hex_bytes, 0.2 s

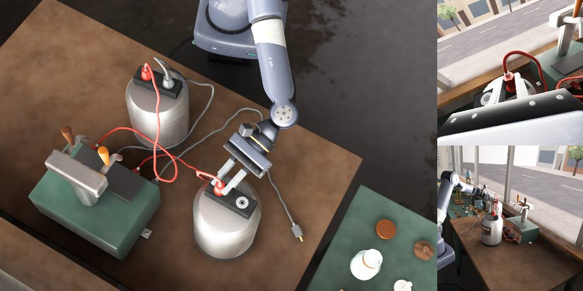R 45 1306 488, -65 35 -67, -72 0 70, 22. Camera 1590, 3 91 41, 100 -3 0

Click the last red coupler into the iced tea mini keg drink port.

7C77FE81C7FF7E8802FFC
